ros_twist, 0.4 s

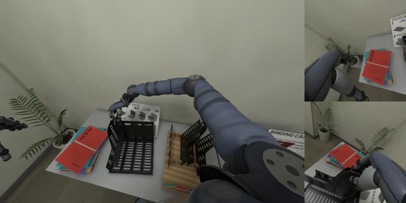R 568 -1 1140, -21 20 -96, 48 88 8, 0, tips 15 40 124, 24 52 124, 6 52 124, -10 43 56, -22 41 51. L 469 310 1328, 0 0 -100, -100 0 0, 96, tips 15 12 123, 21 -106 124, 4 -106 125, -12 -107 122, -28 -104 102. Base. Head -26 43. Camera 125 -36 1655, 66 -32 -68, -43 -90 0

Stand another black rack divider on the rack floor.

right_twist: {linear: {x: 0.005, y: 0.002, z: -0.137}, angular: {x: -0.01, y: 0.02, z: 0.00}}
right_gripper: {position: 0.000}
right_thumb: {thumb_x: 0.000, thumb_y: 0.000, thumb_z: 0.000}
right_index: {index_x: 0.000, index_y: 0.000, index_z: 0.000}
right_middle: {middle_x: -0.001, middle_y: -0.003, middle_z: -0.004}
right_ring: {ring_x: 0.000, ring_y: 0.000, ring_z: 0.000}
right_little: {little_x: 0.000, little_y: 0.000, little_z: 0.000}
left_twist: {linear: {x: 0.000, y: 0.000, z: 0.000}, angular: {x: 0.00, y: 0.00, z: 0.00}}
left_gripper: {position: 0.096}
left_thumb: {thumb_x: 0.000, thumb_y: 0.000, thumb_z: 0.000}
left_index: {index_x: 0.000, index_y: 0.000, index_z: 0.000}
left_middle: {middle_x: 0.000, middle_y: 0.000, middle_z: 0.000}
left_ring: {ring_x: 0.000, ring_y: 0.000, ring_z: 0.000}
left_little: {little_x: 0.000, little_y: 0.000, little_z: 0.000}
cmd_vel: {linear: {x: 0.000, y: 0.000}, angular: {z: 0.000}}
head: {pan: 0.00, tilt: 0.00}
